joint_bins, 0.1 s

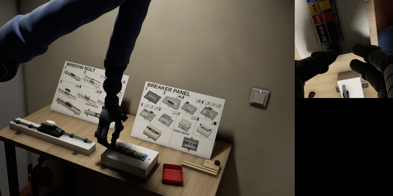R joints 20 131 -72 142 -33 -5 -26, 194 -628 106, 1 0 -100, -68 73 -1, 22, tips 0 -23 177, 15 21 179, -15 22 178. Torso joints 758. Base. Camera -966 -582 829, 90 -15 -40, -12 -99 9

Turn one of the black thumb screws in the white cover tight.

127 128 128 127 128 128 94 37 128 128 128 128 128 128 128 128 128 128 128 128 128
